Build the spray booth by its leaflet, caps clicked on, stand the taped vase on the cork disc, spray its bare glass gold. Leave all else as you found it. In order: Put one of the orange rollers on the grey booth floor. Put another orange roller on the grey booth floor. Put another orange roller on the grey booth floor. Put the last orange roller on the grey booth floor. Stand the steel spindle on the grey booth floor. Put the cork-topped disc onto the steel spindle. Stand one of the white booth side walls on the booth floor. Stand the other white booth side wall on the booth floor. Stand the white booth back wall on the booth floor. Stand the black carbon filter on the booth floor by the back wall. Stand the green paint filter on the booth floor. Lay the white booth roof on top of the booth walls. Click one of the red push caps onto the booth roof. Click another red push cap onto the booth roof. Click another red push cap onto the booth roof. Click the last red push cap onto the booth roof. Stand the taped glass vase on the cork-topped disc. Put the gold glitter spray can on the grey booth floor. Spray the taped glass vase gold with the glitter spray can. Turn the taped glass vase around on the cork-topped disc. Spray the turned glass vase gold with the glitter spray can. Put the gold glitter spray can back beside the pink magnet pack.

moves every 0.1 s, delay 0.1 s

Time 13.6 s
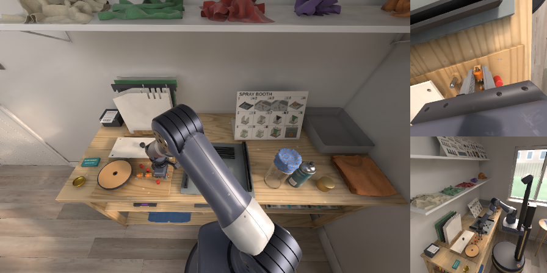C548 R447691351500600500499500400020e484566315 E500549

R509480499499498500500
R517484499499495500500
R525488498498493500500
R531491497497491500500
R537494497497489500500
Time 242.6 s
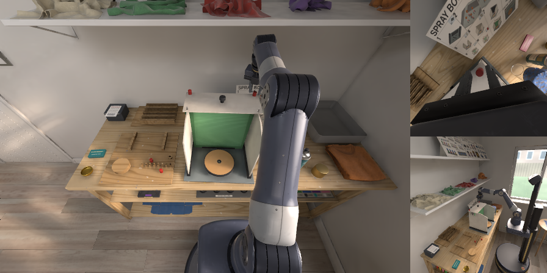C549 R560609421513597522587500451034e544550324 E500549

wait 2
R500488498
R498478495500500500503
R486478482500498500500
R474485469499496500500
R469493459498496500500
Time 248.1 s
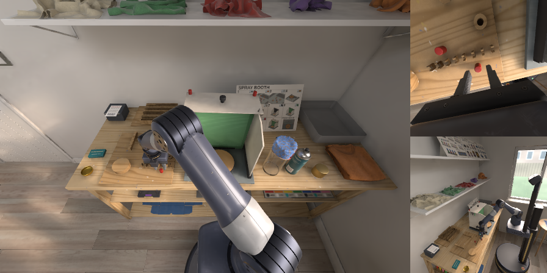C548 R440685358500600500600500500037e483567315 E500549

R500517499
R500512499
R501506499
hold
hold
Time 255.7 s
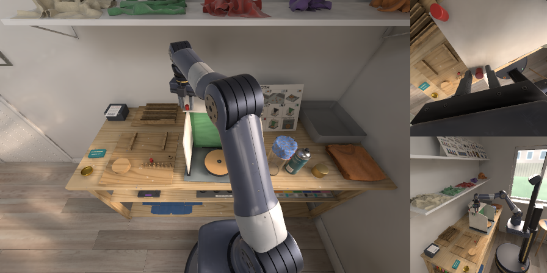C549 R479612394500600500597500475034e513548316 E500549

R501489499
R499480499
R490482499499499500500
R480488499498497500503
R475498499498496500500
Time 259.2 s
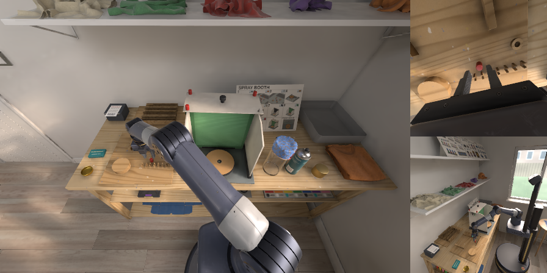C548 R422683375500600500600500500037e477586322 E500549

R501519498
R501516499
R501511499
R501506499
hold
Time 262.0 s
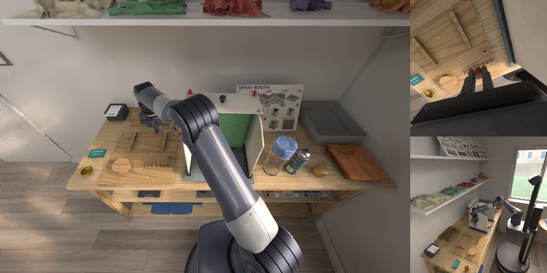C549 R445638383499600501598501482017e497557317 E500549

R534457500500507499500
R536459500500507500500
R538462500500508500500
R539466499499508499500
R537471498499507499500
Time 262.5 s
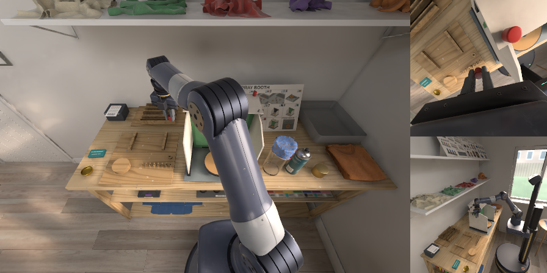C548 R462618384499600501595501470017e507547312 E500549

R537475498500507499500
R540478499500508499500
R542482500499509499500
R548485501499511499500
R551489502500511499500
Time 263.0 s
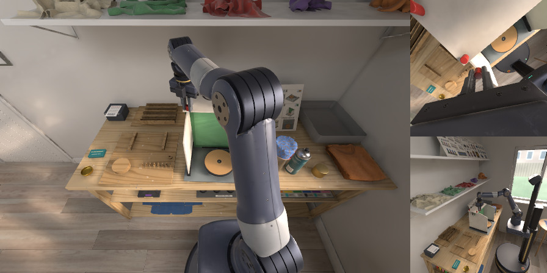C548 R486604384501600500589499454017e520539306 E500549

R554494503499512498500
R555496504499513498500
R553498504500513499500
R554499503500512500500
R554501502500512500500
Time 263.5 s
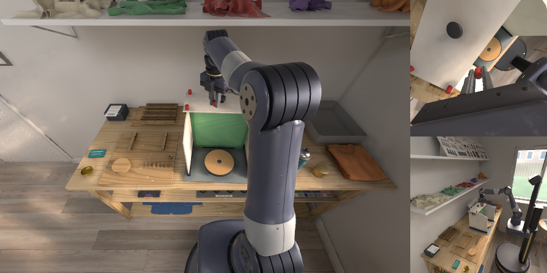C549 R512602386502600498577497436017e529536304 E500549

R554502502500513500500
R553503502501513500500
R552503501501512500500
R546503500501510500500
R539503500501509500500
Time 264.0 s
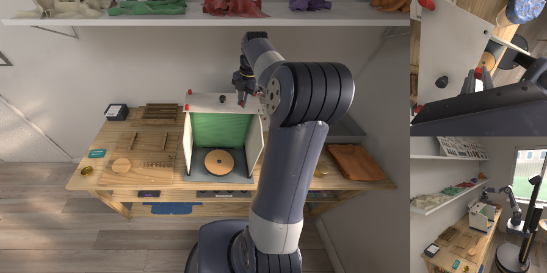C548 R541603387501600499559498420017e539536304 E500549

R528502499501507500500
R520501499501504500500
R510500499501502500500
hold
hold
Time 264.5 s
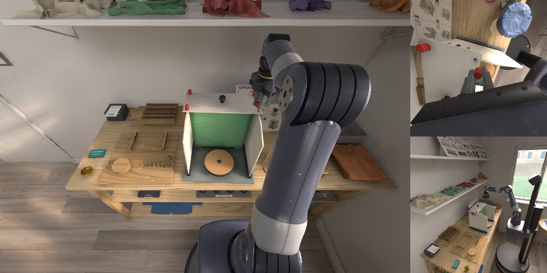C548 R555604388500600500550500413017e544536304 E500549

hold
hold
R500500499
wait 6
R506501503
R512504506
R511507505
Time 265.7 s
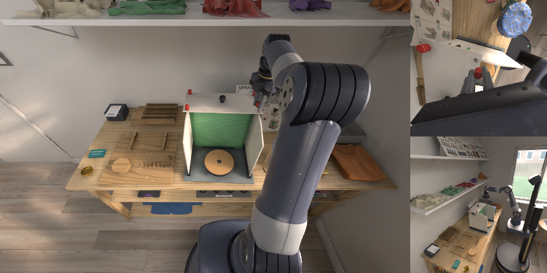C548 R557605389500600500550500414017e545537306 E500549

R507508503
R503509501
R501510499
R500509498
R500509499
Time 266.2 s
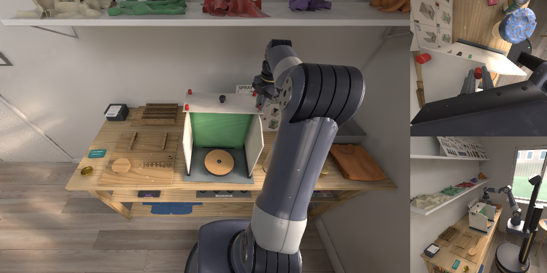C548 R559610390500600500550500413017e545538308 E500549

R501508500
R501507500
hold
hold
R500505499
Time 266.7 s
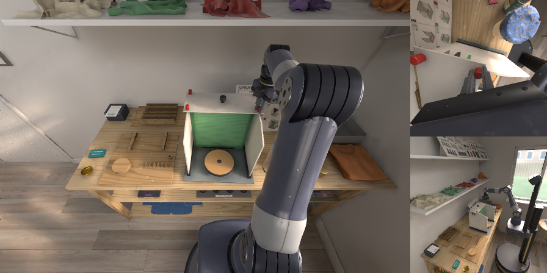C548 R559613390500600500550500413017e546538308 E500549

R500507499
hold
R501506500
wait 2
R501504500
R501501500
R501498500
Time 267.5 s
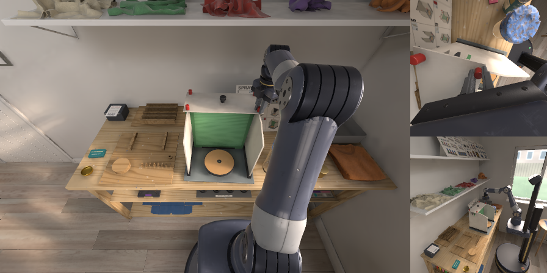C548 R559613390500600500550500413017e546538308 E500549

R501496500
hold
hold
hold
R501497499500500500517
hold
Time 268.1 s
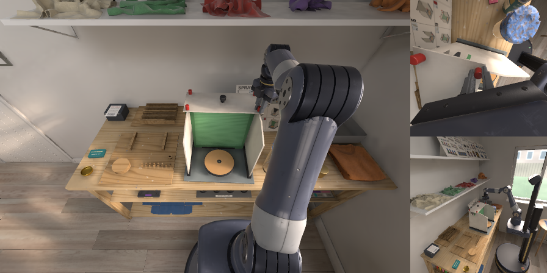C549 R559613390500600500550500413017e546538308 E500549

hold
R500499498
hold
hold
hold
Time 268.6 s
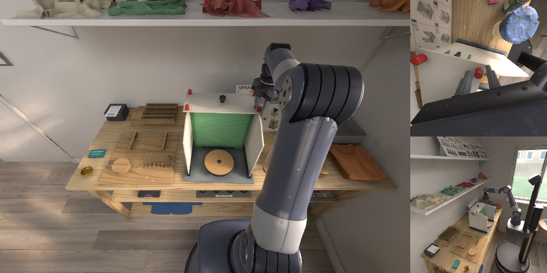C548 R559612390500600500550500413034e546538308 E500549

hold
R500490500
R501480499500501499500
R507476494500504496500
R514478488500508493540
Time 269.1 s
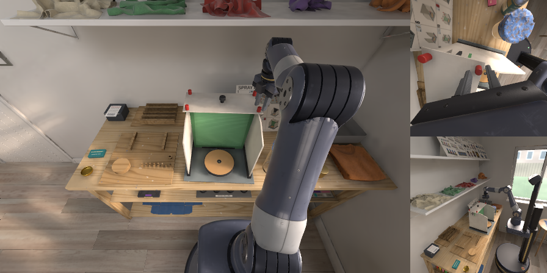C549 R560606390501600500549499413034e545538308 E500549

R519487484500511491540
R521498482500513490540
R520507481501513489540
R519511481501512488540
R517517481502511487540
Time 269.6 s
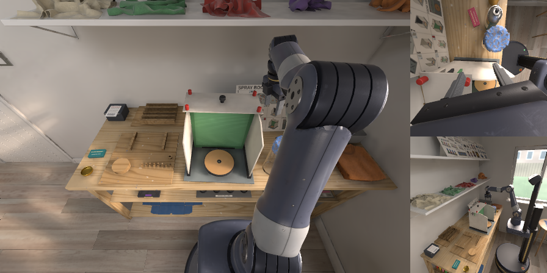C548 R570604381519598499528493404070e544534301 E500549

R516523480503511487536
R515526479503510487500
R514528479504510487500
R512528480505508489500
R510525481504506491500
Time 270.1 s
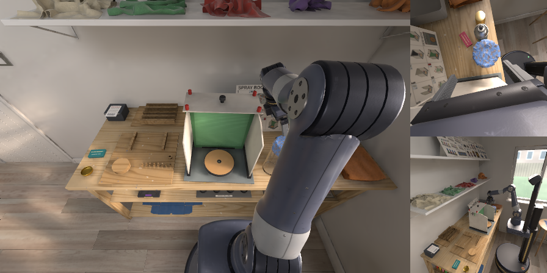C548 R578618371542591499506496400110e543532295 E500549

R507520485503504493500
R504513490503502495500
R502506495
R501502498
hold
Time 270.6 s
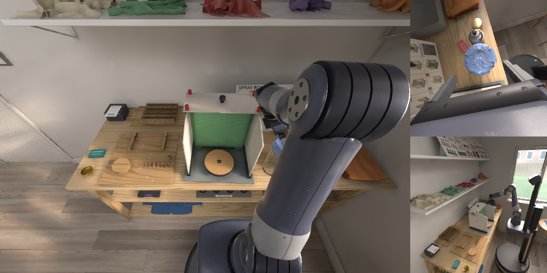C548 R581626365550587501501500400110e542531294 E500549

hold
R500499499
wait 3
R505509497500501500500
R510520495
R514527496
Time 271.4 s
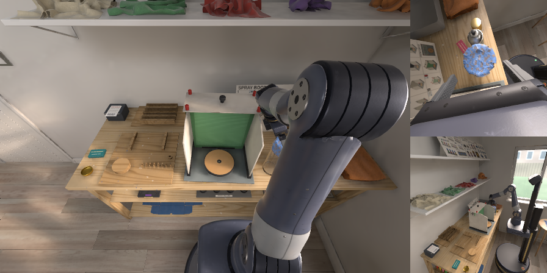C548 R582629364550587500500500400110e542531294 E500549

R516529498
R517529499
R517527499
R513522499
R509516499
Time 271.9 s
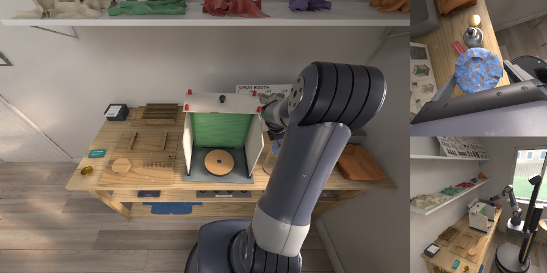C548 R591644364550587500500500400110e547536303 E500549

R505508499
hold
hold
R500499499500500500460
hold
hold
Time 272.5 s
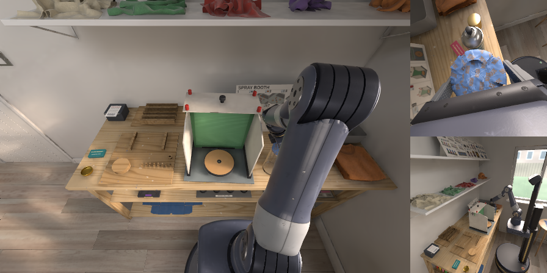C548 R593648364550586500500500400105e549537306 E500549

R500500500
hold
R500500499
hold
hold
R500489498
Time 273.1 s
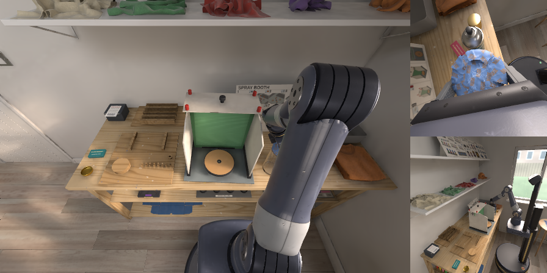C548 R593648364550586500500500400095e549537306 E500549

R498477495500499500500
R490470484500496501500
R481470470500493502500
R477476460500491502500
R476484456499490502500
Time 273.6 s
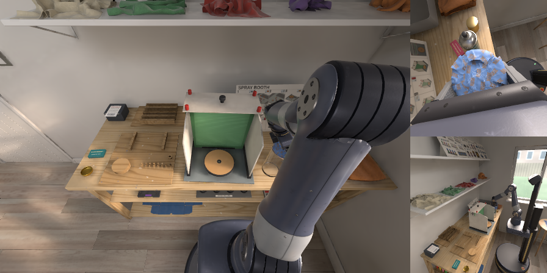C548 R586635352548588504509500400095e544529287 E500549

R473491455499491502500
R469495457499491501500
R468498466499493501500
R466499475500494501500
R464498487
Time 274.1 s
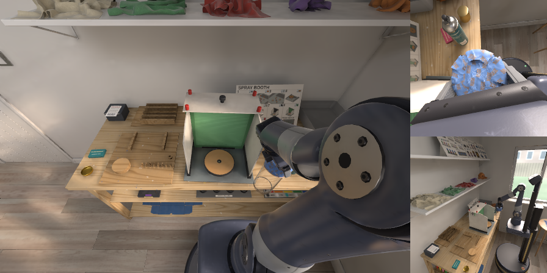C548 R569633332545589510525499403095e538525263 E500549

R461497498500498499500
R461495511501498498500
R462493520502498498500
R465492527502497499500
R468493531501495499500
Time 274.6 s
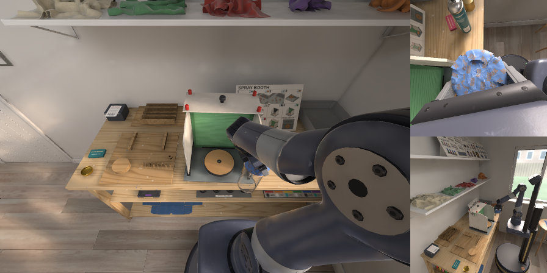C548 R548631338547587514529499404095e536525267 E500549

R468494534501494499500
R467494537501493499500
R466495540501492500500
R467496540501491500500
R470497537501492500500
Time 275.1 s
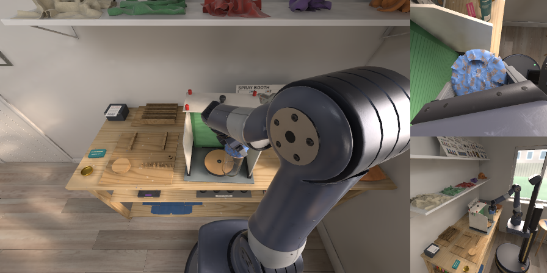C548 R532629356546587520540500409095e531527280 E500549

R474498531501493500500
R480499523500494500500
R487499515500496500500
R494498507
hold
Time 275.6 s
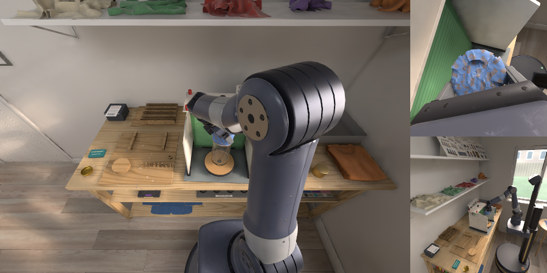C549 R520629370544587525550500413095e524531291 E500549

hold
hold
hold
hold
R502498499
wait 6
R500503499
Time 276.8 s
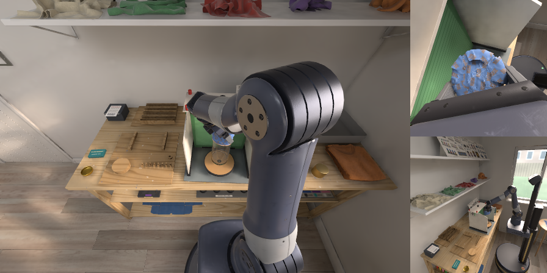C548 R521629370544587525550500413095e524531292 E500549

R500508499
R500510499
R500508499
R500507499
R500505499
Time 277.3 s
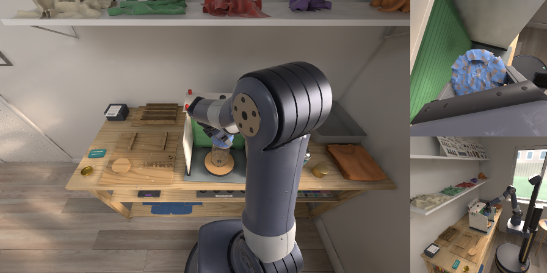C548 R520634370544587525550500413095e523532294 E500549

R501502499
hold
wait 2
R501503499500500501515
hold
hold
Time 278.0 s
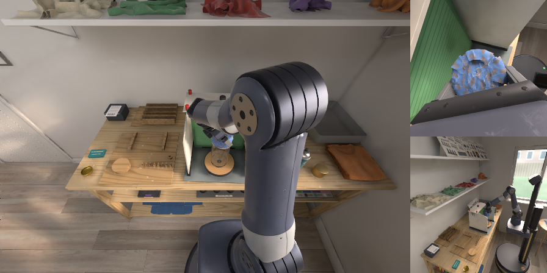C548 R520636370543587525550500413100e522533295 E500549

hold
hold
hold
R499495498
R496488496
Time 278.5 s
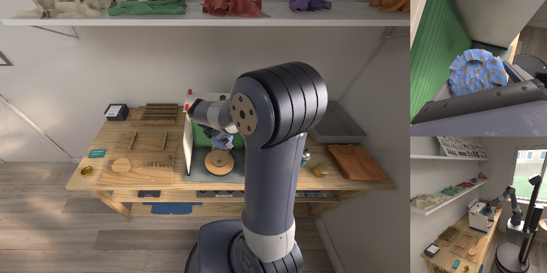C548 R520636370543587525550500413110e523533295 E500549

R491480494
R487473493
R487470492
R488472492
R491478493
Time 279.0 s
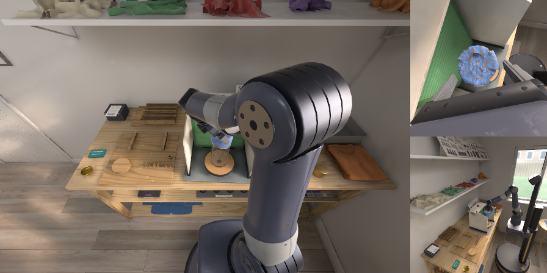C548 R513621366543587525550500413110e524530287 E500549

R493484495
R497490497
hold
hold
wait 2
R500499500
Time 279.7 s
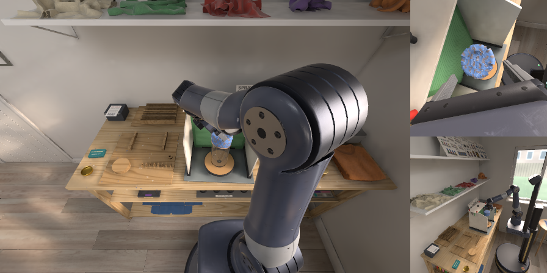C548 R511617365543587525550500413110e525529285 E500549

hold
hold
R501500500
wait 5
R506495501502504501480
R512489504503509502500
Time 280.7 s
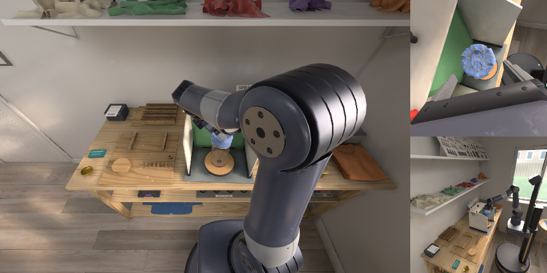C548 R512616365543587525548501412107e525529285 E500549

R518484506504513503500
R521482506504515503500
R522481505504516503500
R522481505504517504500
R522481506505517504500
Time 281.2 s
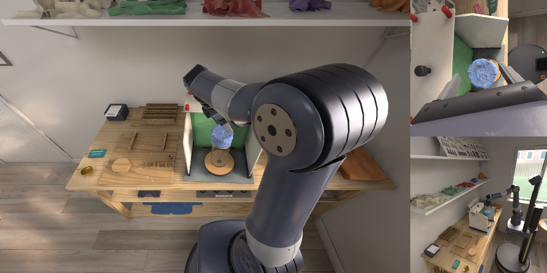C548 R522607368544588519521510403090e528528284 E500549

R522481505505516503500
R522481504505516503500
R522480504505516503500
R522480505505516503500
R522481505504516503500
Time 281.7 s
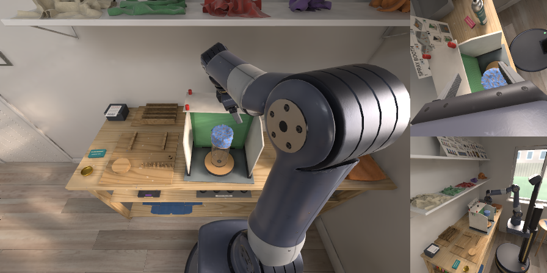C548 R534596371543589514489520403090e532528284 E500549

R522481505504516503500
R522480505505516503500
R522480505505516503500
R522480506505516503500
R522480506505516503500
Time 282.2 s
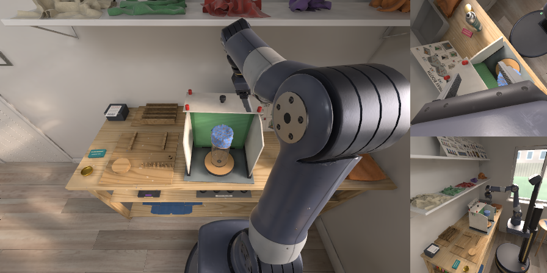C548 R546585375540591509459526413090e534529286 E500549

R523479506505516503500
R524479505505517503500
R523480504505516503500
R522480504505515503500
R521482503504514503500
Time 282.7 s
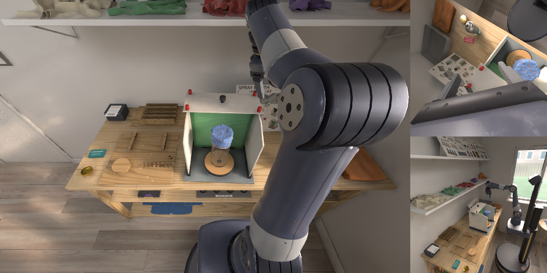C548 R557575377537593506435530430090e537530290 E500549

R517486502503511502500
R512491500502508501500
R506495499
R502498499501501500500
hold
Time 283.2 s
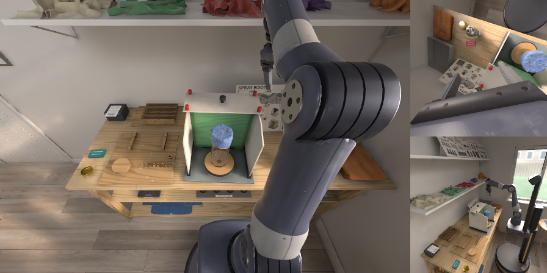C548 R563570378534594504424530443090e539531293 E500549

hold
B499500500
B491499500
R501499499 B476498500
B462497500
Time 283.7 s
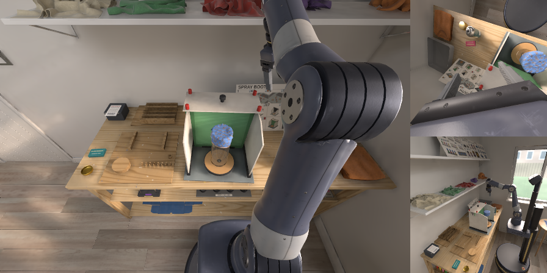C549 R564570378535594504424530443090e539531291 E500549

B453497500
B449497500
B454497500
B464497500
B479498500
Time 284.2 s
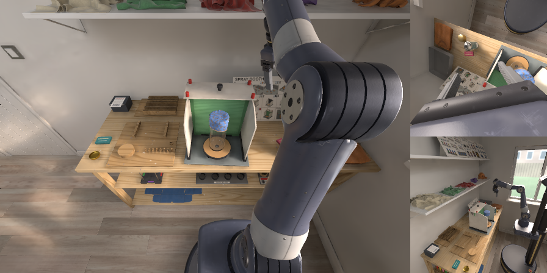C548 R564569378535594505424531443090e539531294 E500549

hold
hold
hold
hold
hold
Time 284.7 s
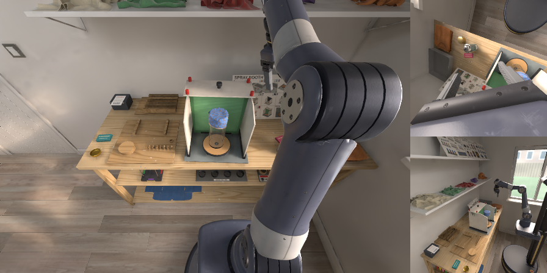C548 R564570378535594504424531443090e539531293 E500549

hold
hold
R506508502501504501500
R512517505503508502500
R518526507504511503500
R522532507505514503500
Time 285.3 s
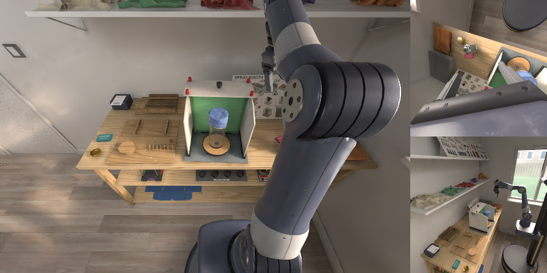C548 R566573380534594504420531448090e540531294 E500549

R524535508506516503500
R524535507506516504500
R523533505506515504500
R523534505506516504500
R522533504505516504500
